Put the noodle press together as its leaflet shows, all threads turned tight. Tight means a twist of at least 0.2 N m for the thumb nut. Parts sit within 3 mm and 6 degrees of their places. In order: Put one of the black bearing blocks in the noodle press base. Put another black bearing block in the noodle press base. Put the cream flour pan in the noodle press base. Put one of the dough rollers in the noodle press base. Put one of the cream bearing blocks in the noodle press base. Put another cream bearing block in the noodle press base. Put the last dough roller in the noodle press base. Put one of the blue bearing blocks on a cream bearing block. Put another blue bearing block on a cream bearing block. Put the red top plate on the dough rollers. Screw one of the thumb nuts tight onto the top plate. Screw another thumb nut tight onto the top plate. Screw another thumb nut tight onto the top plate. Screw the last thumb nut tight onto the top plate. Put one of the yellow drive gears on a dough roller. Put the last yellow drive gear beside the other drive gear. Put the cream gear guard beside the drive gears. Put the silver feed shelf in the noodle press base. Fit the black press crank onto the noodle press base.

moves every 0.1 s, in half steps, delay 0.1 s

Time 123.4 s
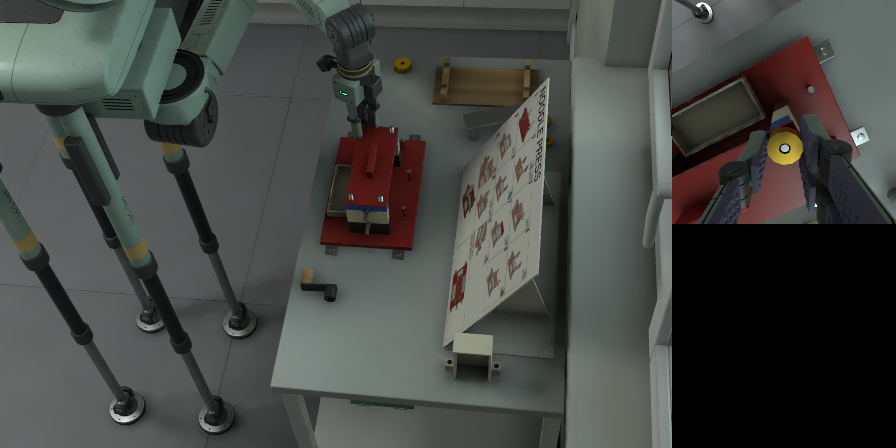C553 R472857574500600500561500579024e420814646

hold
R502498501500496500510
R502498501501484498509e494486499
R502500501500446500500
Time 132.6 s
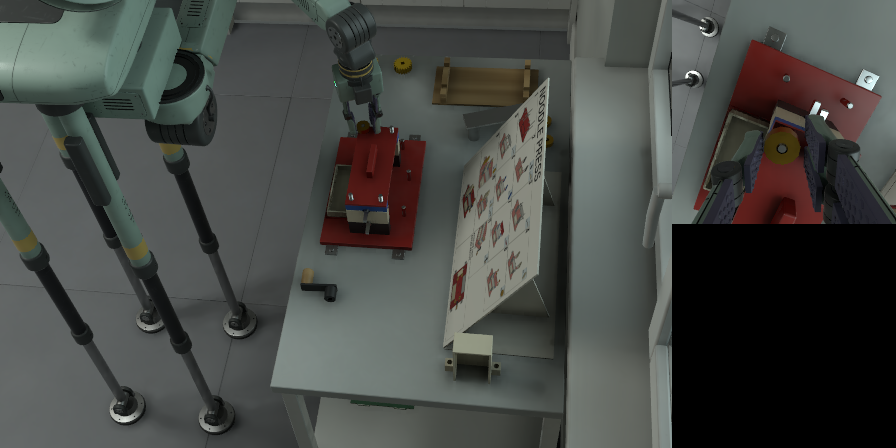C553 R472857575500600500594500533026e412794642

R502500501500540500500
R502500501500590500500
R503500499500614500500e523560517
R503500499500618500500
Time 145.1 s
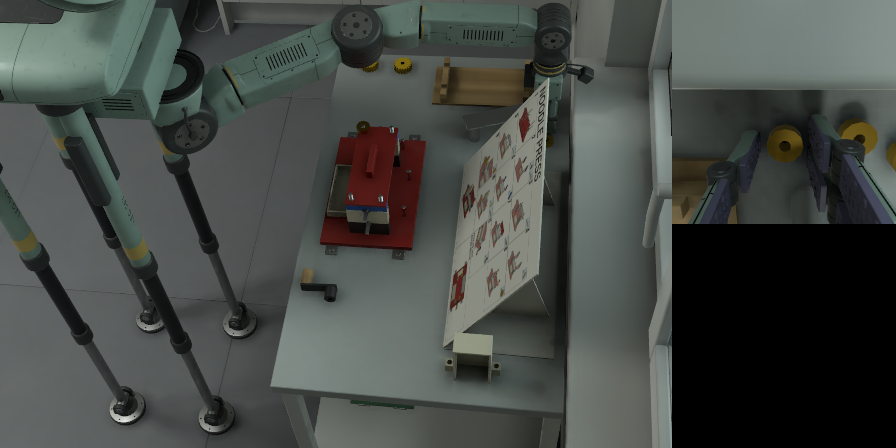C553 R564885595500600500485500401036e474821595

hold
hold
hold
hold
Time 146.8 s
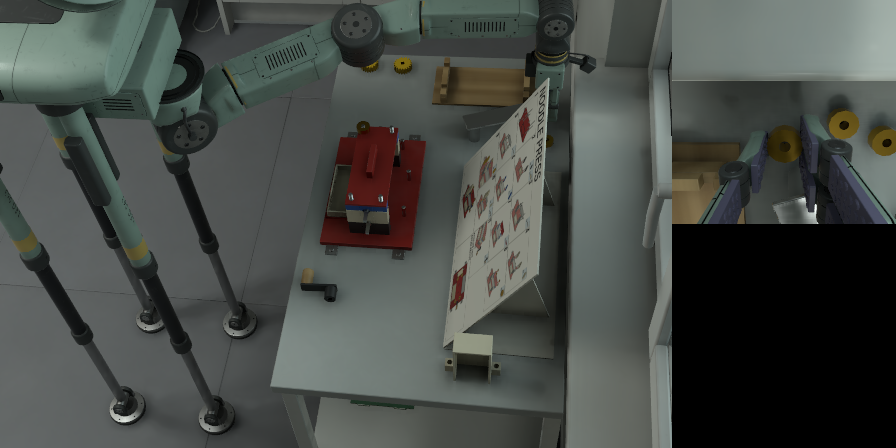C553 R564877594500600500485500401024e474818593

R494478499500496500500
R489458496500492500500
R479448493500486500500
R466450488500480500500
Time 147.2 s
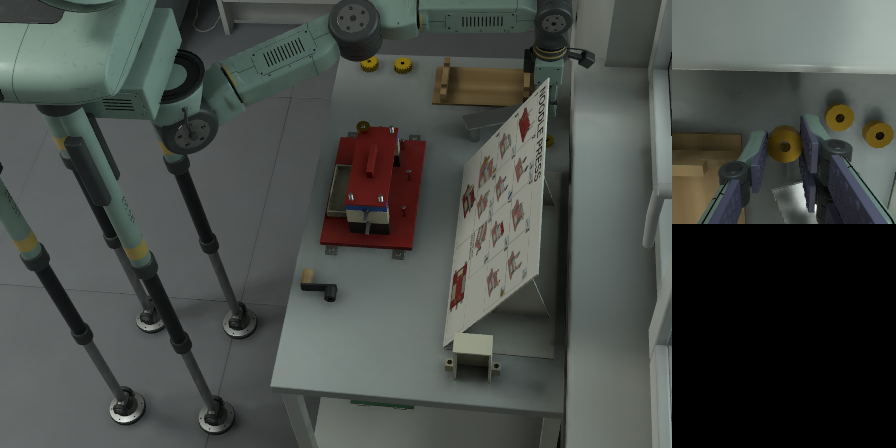C553 R563873594500600500488500401024e472815596

R441460484498464499500
R419472477498450499500e435436578
R407478474499442502500e429444571
R403480472498440504500e436472568
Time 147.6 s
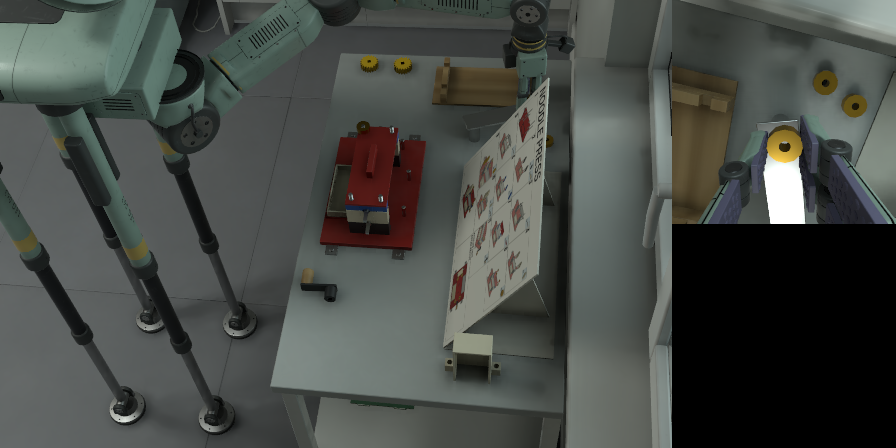C553 R551864591501600501514501401024e462803610

R403478472496440503500e443498567
R402478471498440504500e445514563
R402476471499440502500e448510554
R406476472499440502500e451504544
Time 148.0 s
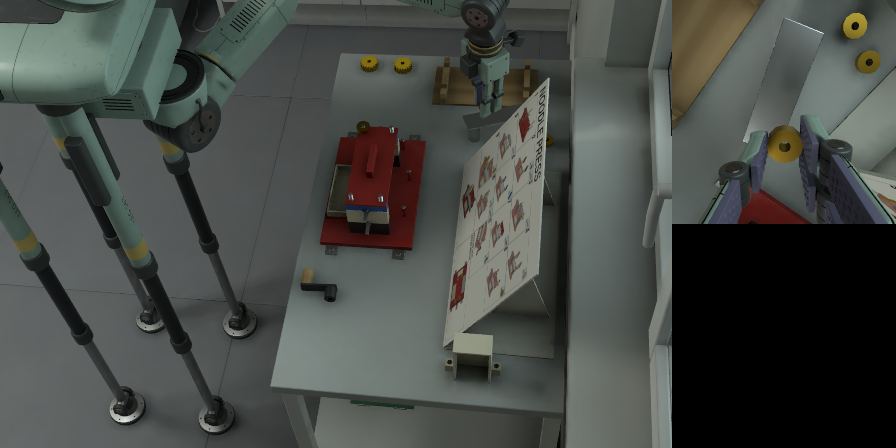C553 R527859584501600501560500420024e445800627

R403476472498438504500e449498538
R405478473498440504500e449488531
R403478472499438502500e451496531
R406478472499440502500e453492524
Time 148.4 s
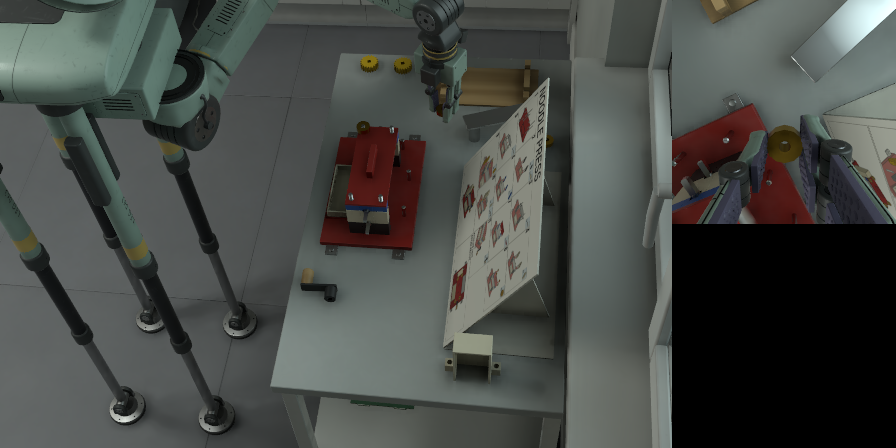C553 R506854578501600501589500454024e434798635

R412480473498446504500e457490520
R426484478498454504500e470504518
R450498484499466502500e482514515
R473512492499482502500
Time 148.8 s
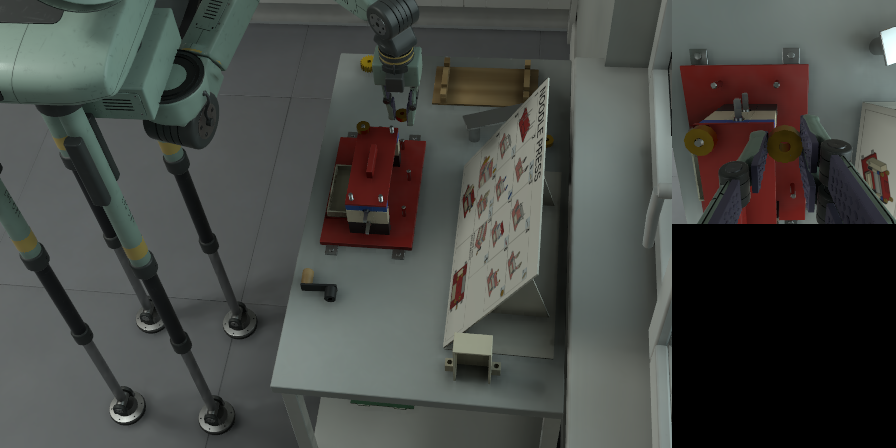C553 R490850573501600501599499488024e427797638

R490512497
R498506499499498502500
hold
hold
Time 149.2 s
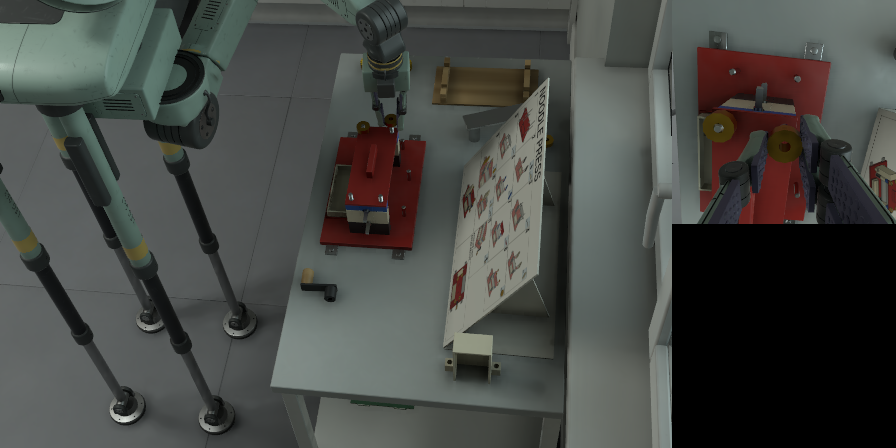C553 R486852572500600500600500496024e426799639

R501502498498484499500
R498506499498468499500
R498510499500462500500
R500510500500464500500
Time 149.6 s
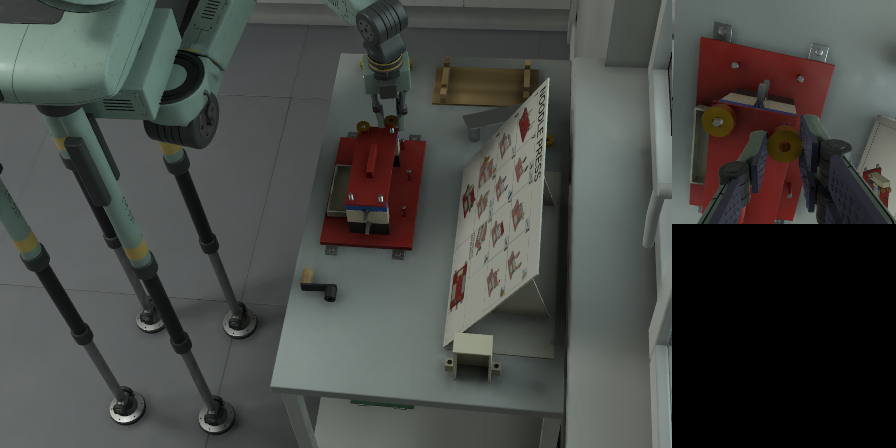C553 R486853572500600500599500512024e425797639

R501510498500464500500
R500510500500466500500
R500510500500478500500
R500508500
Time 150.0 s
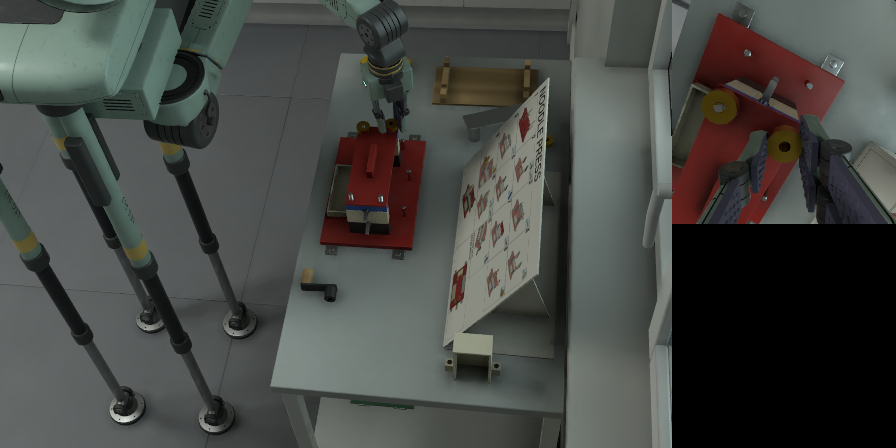C553 R486855572500600500593500537024e424794638

R500506500
R500504500500508500500
R500500500500550500500
R500502500500594500500e516544513
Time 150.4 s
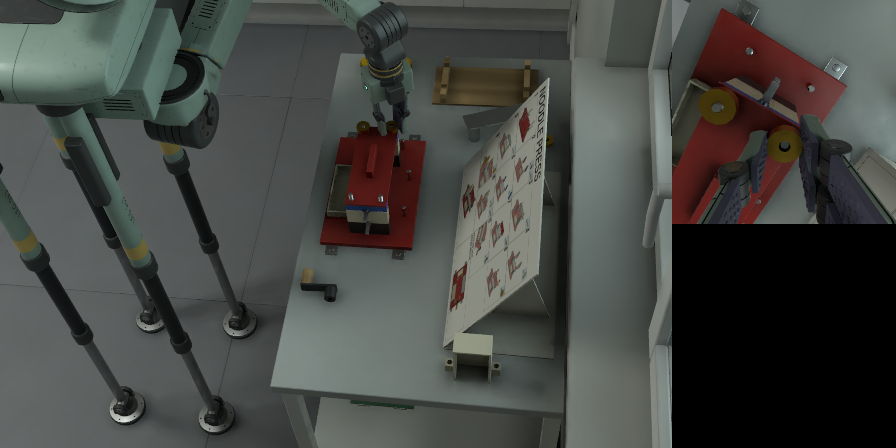C553 R486856572500600500595500531024e425796638

R500500500500612500500
R500500500500618500500
R500500500500618500500
R500500500500618500500e517550507
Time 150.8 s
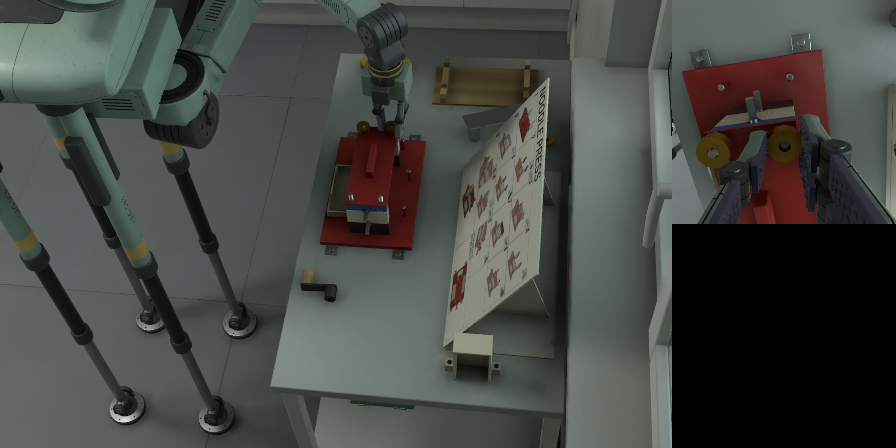C553 R486856572500600500592500460024e427804640

R500500500500618500500e507524504
R500500500500618500500e502508501
R502500501500618500500e498504504
R502500501500620500500e500500500
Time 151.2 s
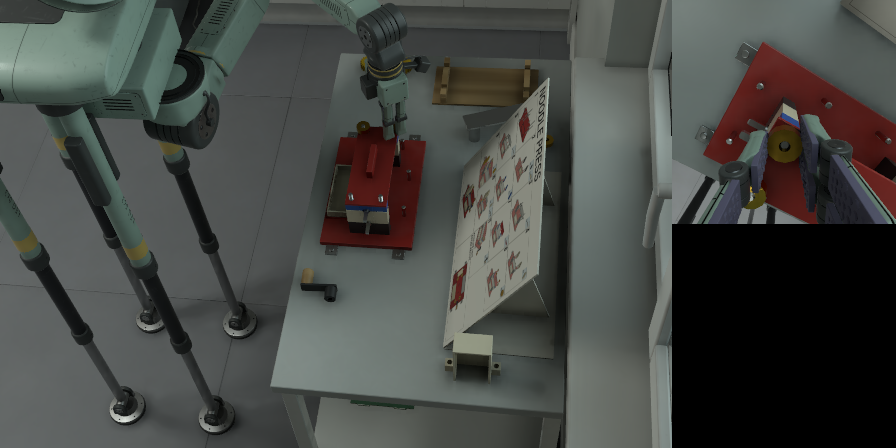C553 R486857572500600500515500401024e429810641

R502500501500616500500e497496501
R502500501500618500500e501498498
R503500499500616500500e505506498
R503500499500616500500e501496498
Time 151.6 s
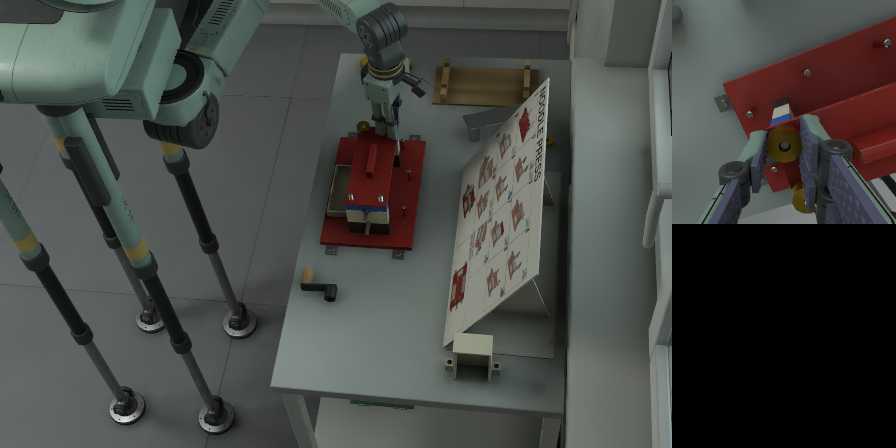C553 R486857573500600500434500425024e429810641

R501500498500620500500
R501500498500620500500e501498498
R501500498500618500500e501498498
R501500498500616500500e499490497
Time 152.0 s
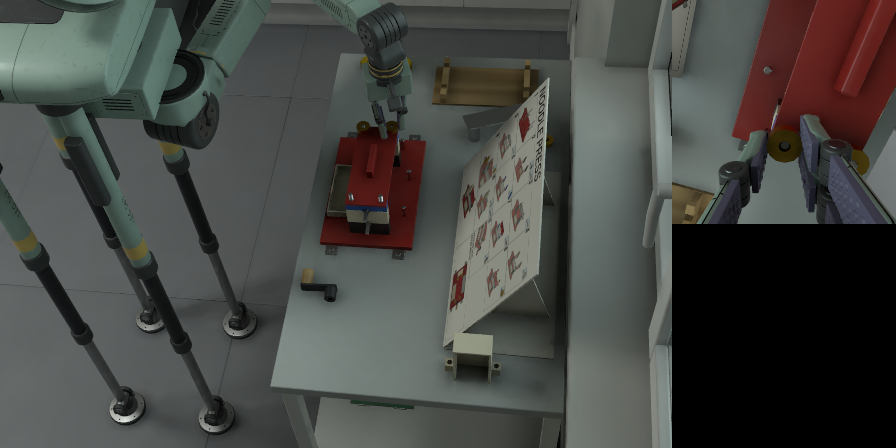C553 R486857572500600500400500494024e429811641

R501500498500618500500e501496498
R501500498500616500500e500498500
R501500498500620500500e503502499
R501500498500620500500e505506498
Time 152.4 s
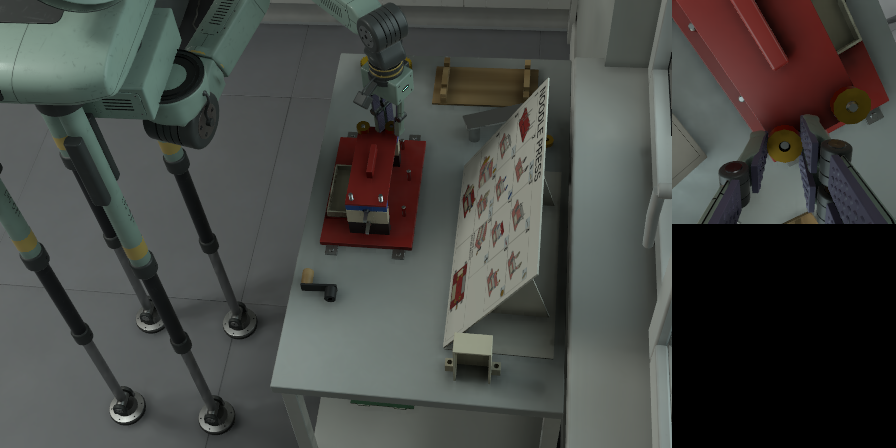C553 R486857572500600500440500580024e429810641

R499500497500616500500e501498498
R499500497500618500500
R498500499500616500500
R498500499500610500500e513534500
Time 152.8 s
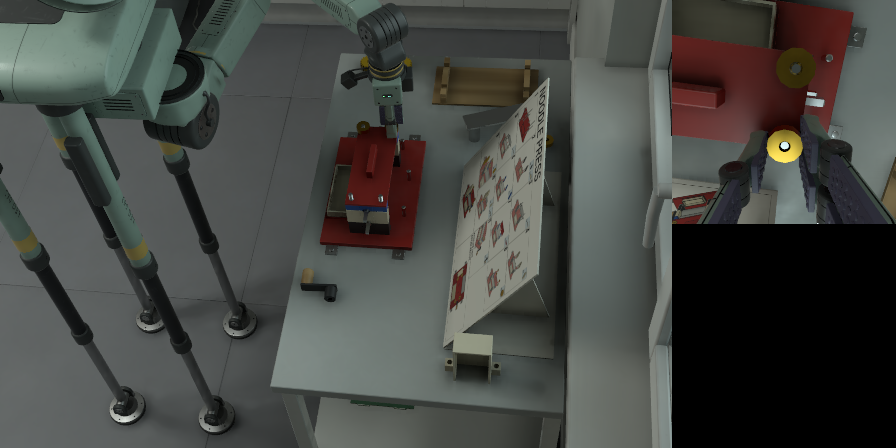C553 R486857572500600500513500599024e430812641

R498500499500568500500
R500500500500526500500
hold
hold
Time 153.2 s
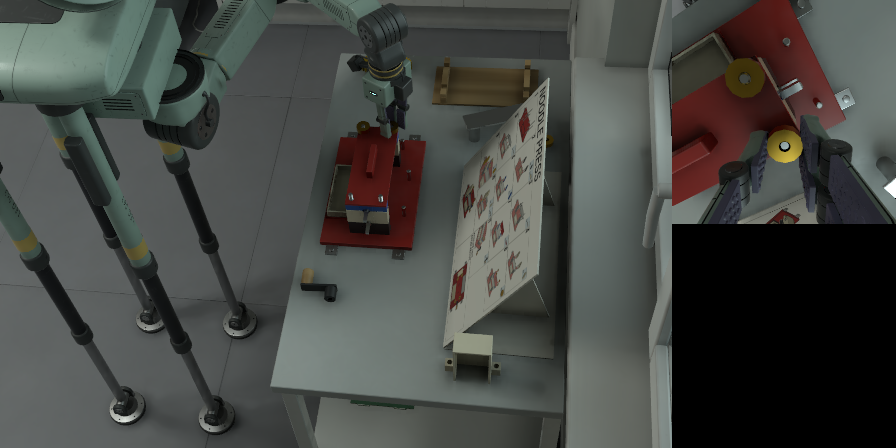C553 R486857572500600500562500579024e432816641

R500500500500496500510
R500500500500484500509
R500500500500446500500
R500500500500406500500
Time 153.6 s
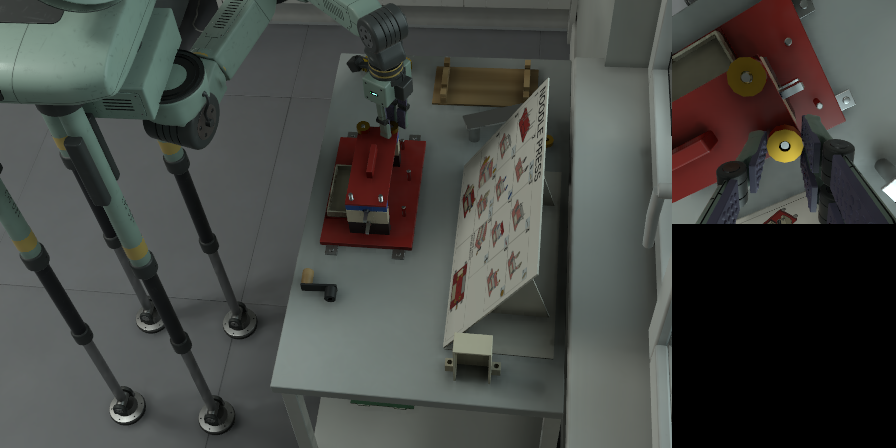C553 R486857572500600500558500582029e432816641

R500498500500388500500
R500500500500384500500e485452494
R502500501500382500500
R502500501500382500500
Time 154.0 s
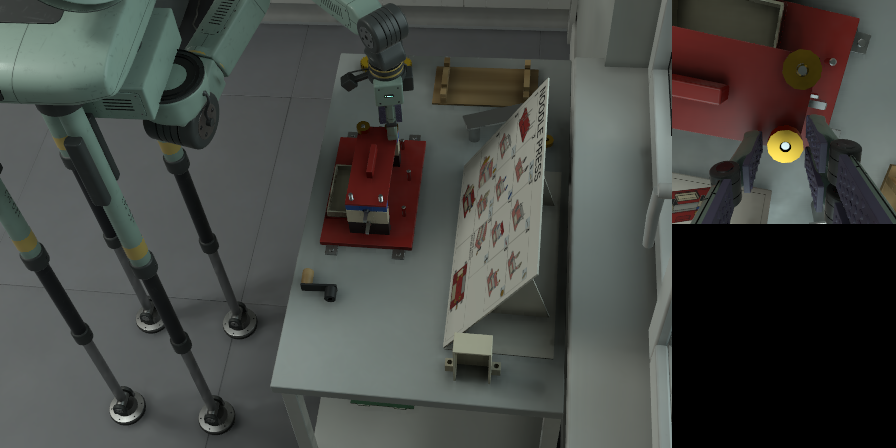C553 R486857572500600500473500596033e428805640

R500500500500386500500
R499500502500382500500e490480497
R499498502500384500500e494490499
R500500500500386500500e499502502
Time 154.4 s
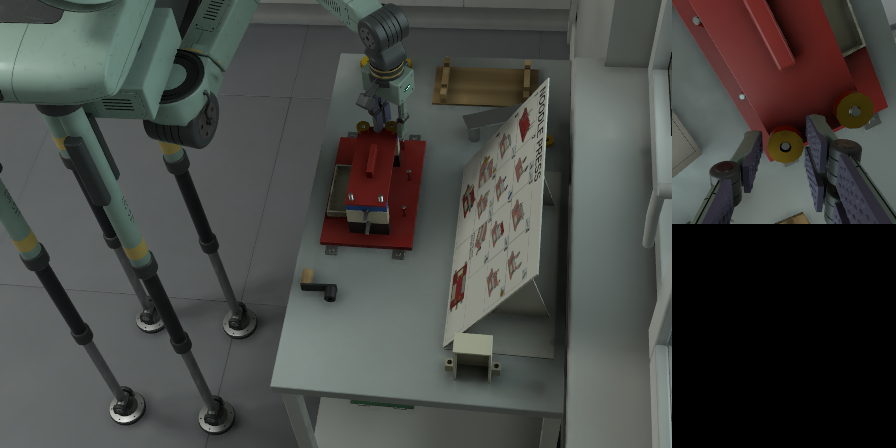C553 R486857572500600500413500550033e426800639

R500500500501384498500e496494500
R500500500501384498500e499504502
R499498502500384500500
R500500500498382499500e499502502
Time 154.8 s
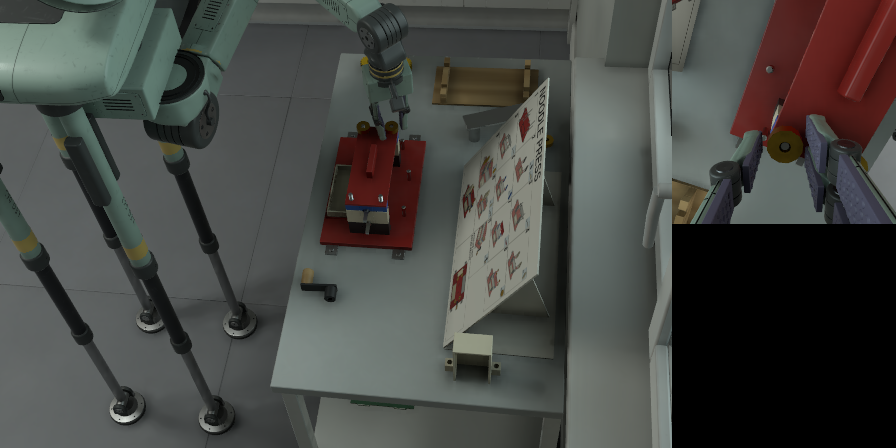C553 R486857572500600501406500467033e426800639

R500500500500384500500e498502504
R500502500500384500500e503510504
R499500502500382500500e498498499
R498500499500382500500e500502500
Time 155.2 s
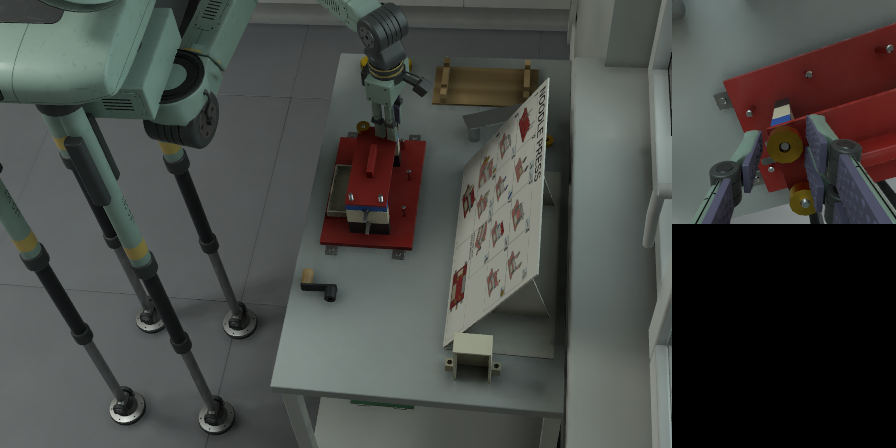C553 R486857572500600500475500403033e426800640

R498498499500382500500e498496499
R501500498500386500500e500500500
R500500500500386500500e502504501
R500500500500382500500e502504501
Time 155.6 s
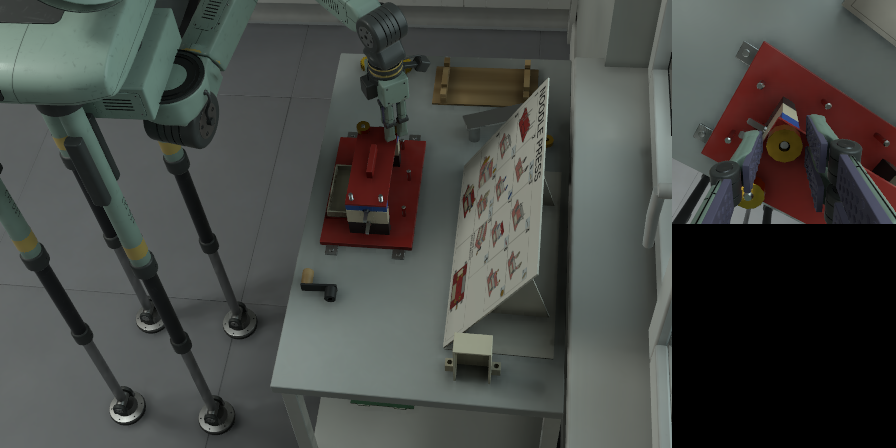C553 R486857572500600500558500419033e426800639

R500500500500382500500e500498500
R499500497500386500500e501498498
R499500497500386500500
R501500498500390500482
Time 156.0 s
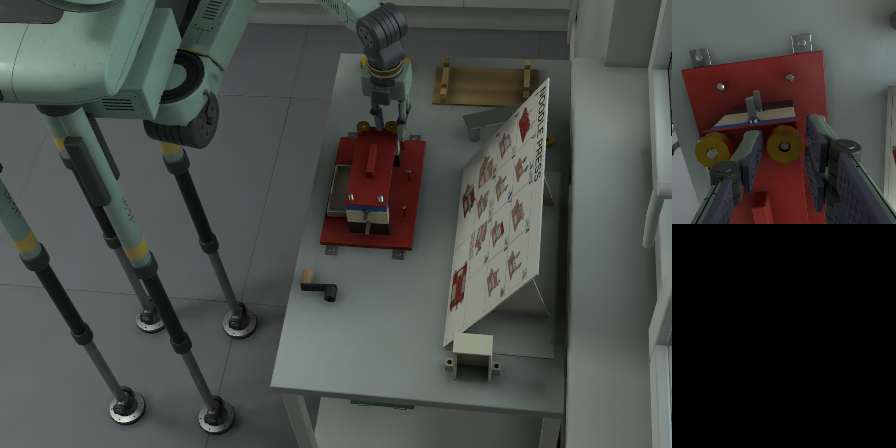C553 R486857572500600500600500493033e425798639

R502500501500426500500e491472491
R499500502500476500500
R500500500500540500500
R498500499500592500500
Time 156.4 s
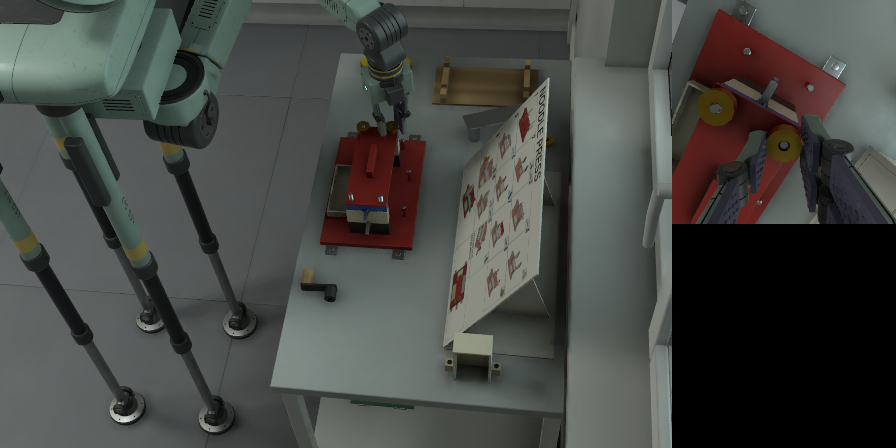C553 R486857572500600500594500535025e424794638

R498500499499614502500
R498500499499620502500e518552512
R497500501500618500500
R499500502500618500500
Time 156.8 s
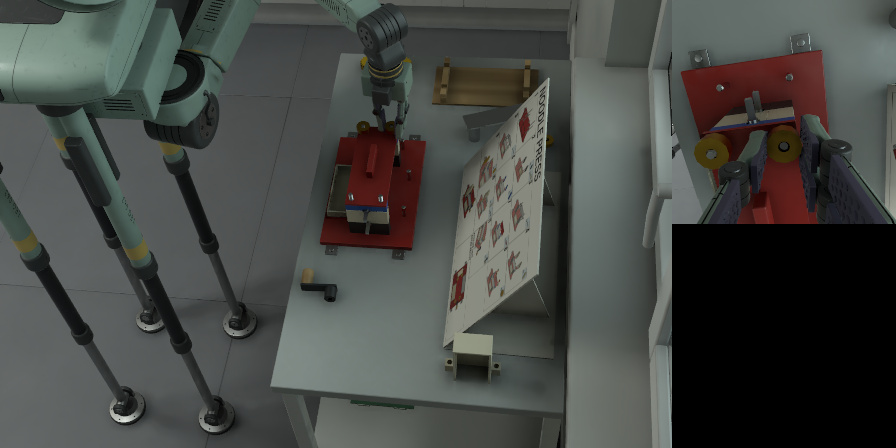C553 R486857572500600500587500450024e428806641

R499500502500618500500e512532502
R500500500500620500500e504512502
R500500500500620500500
R500500500500618500500e501498498
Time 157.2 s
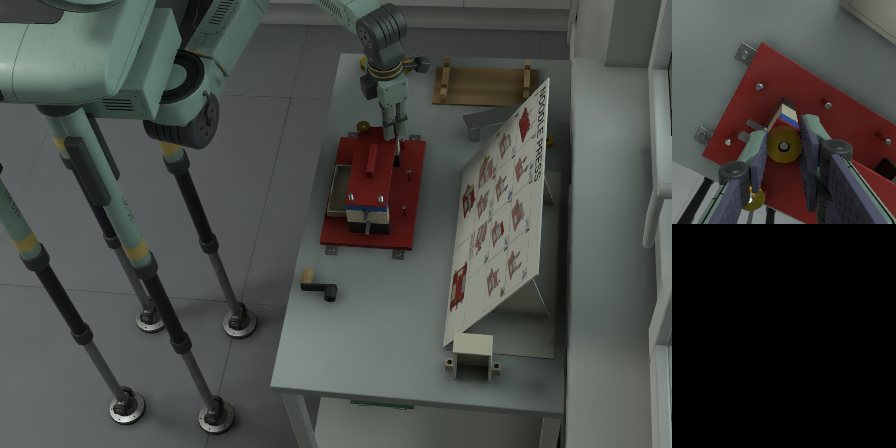C553 R486857572500600500527500404024e429810641

R502500501500620500500
R502500501500620500500e498494499
R502500501502616501500
R502500501500616500500e496490500
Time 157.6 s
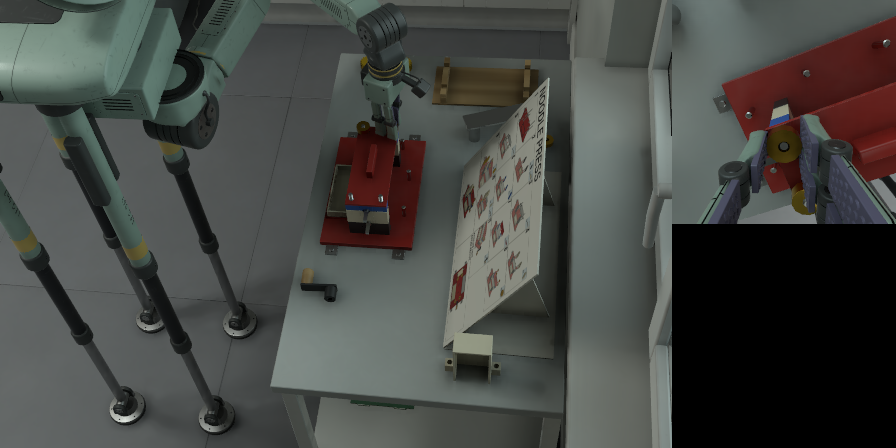C553 R486857572500600500442500419024e429810641

R502500501500618500500
R503500499500618500500e501496498
R503500499500618500500e501496498
R503500499500618500500e503500499
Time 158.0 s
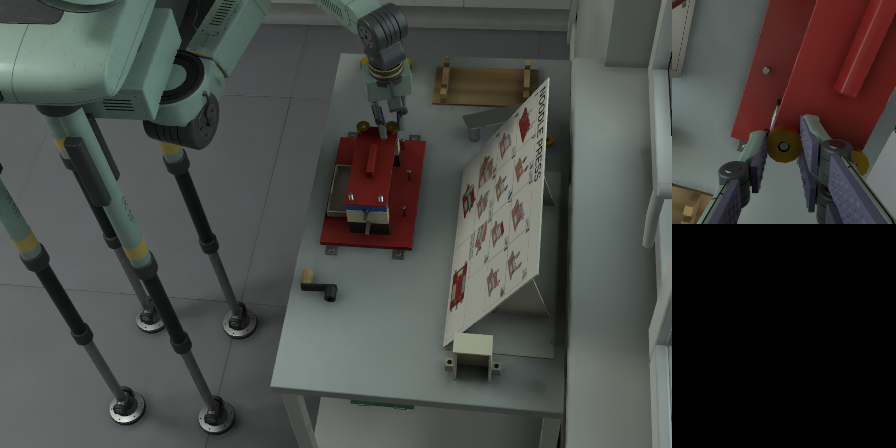C553 R486857572500600500400500493024e429810641

R503500499500618500500e504498497
R501500498500618500500e504508500
R501500498500618500500e501496498
R501500498500616500500e500498500
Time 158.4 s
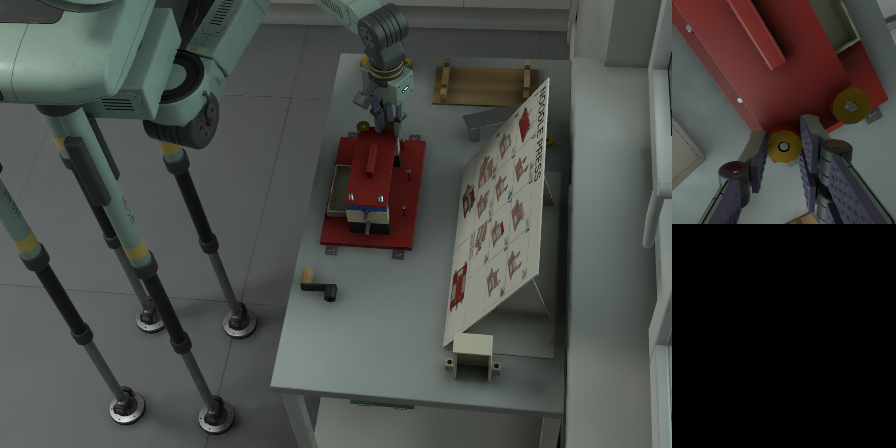C553 R486857572500600500440500580024e430811641

R501500498500618500500e500498500
R501500498500620500500e500500500
R499500497500618500500
R499500497500610500500
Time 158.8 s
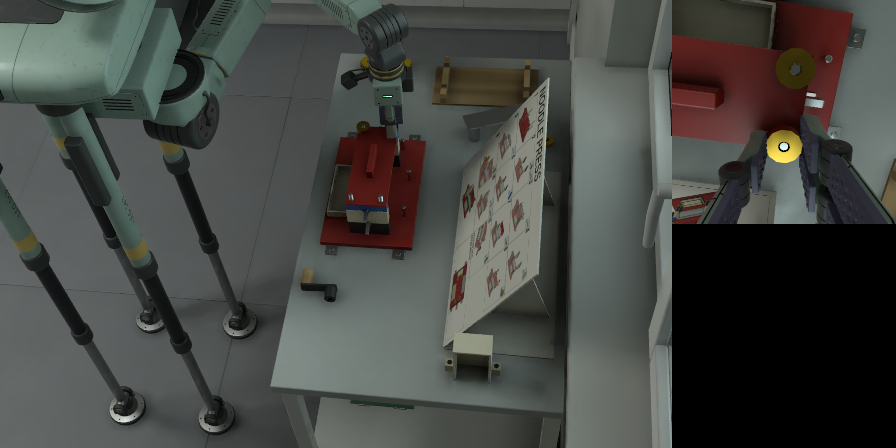C553 R486857572500600500525500597024e431812641

R499500497500566500500
R499500497500526500500
hold
hold
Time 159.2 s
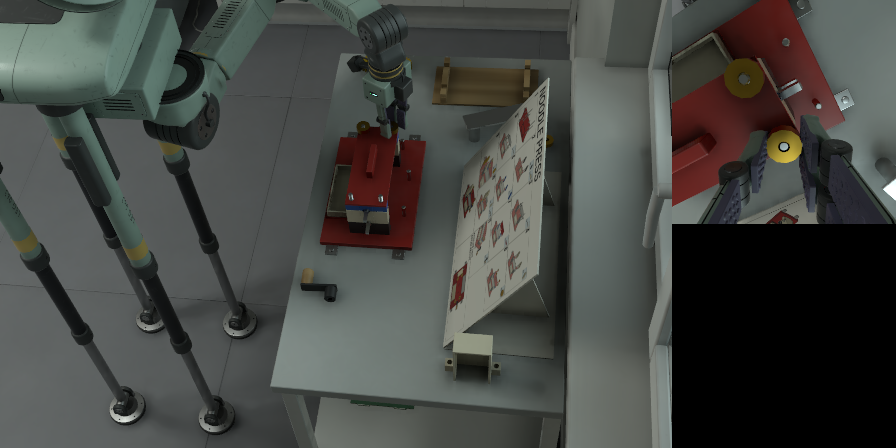C553 R486857572500600501562500579024e432816641

R499500497498494499510
R499500497498484499509
R500500500500446500500
R502500501500406500500e488462498
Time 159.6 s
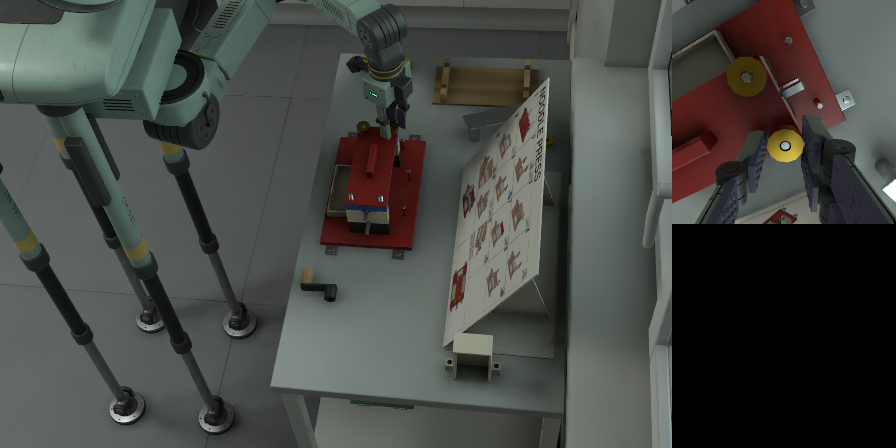C553 R486857572500600500554500584033e431814641

R500500500500384500500
R500500500500384500500
R499500502500382500500
R501500503500382500500
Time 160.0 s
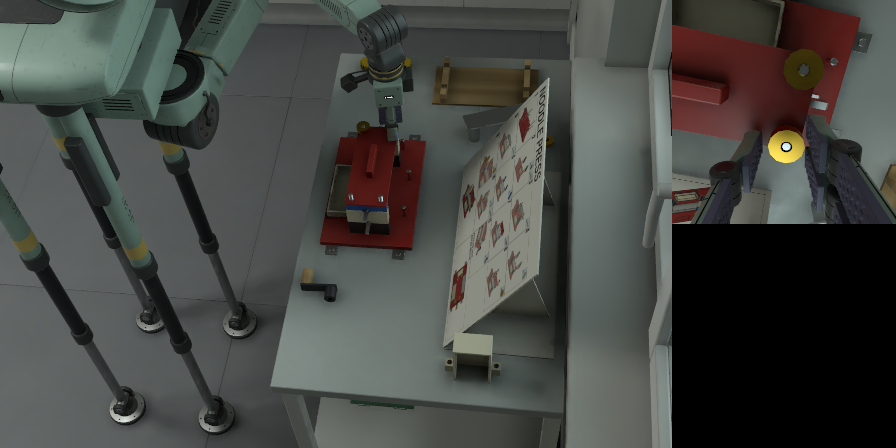C553 R486857572500600500473500596033e428805640

R502498501498386499500
R502498501498384499500e492484498
R499500502500384500500e494488499
R500500500500382500500e500500500
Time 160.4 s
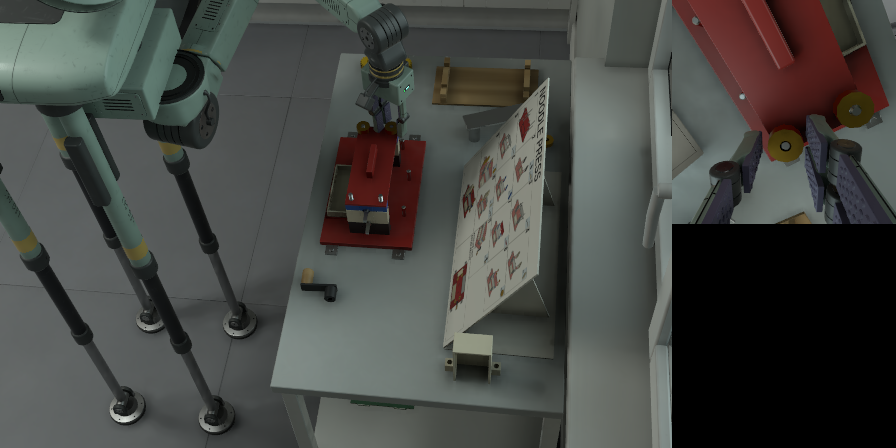C553 R486857572500600500409500541033e426799639

R500500500500384500500e501508503
R500500500500384500500e501506503
R499500502500384500500e499502502
R497500501500384500500e497498501
